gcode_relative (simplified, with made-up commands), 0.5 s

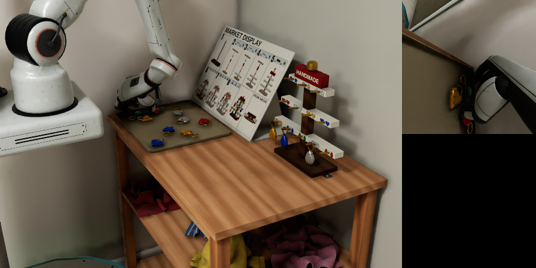R 431 327 8, 29 44 -85, -82 57 2, 12, tips 24 42 154, 25 87 156, 9 62 97, -14 57 87, -30 57 78. Camera -146 -1335 726, 41 81 -42, 89 -45 -1

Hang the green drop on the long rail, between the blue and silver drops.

G91 G1 X24.9 Y-21.5 Z35.8 A4.6 B2.0 C-7.5 S0.0
M100 (index) 1.0 -0.7 0.5
M100 (middle) 0.1 1.1 -4.5
M100 (ring) -0.9 1.8 -3.8
M100 (little) -0.6 0.9 -2.5
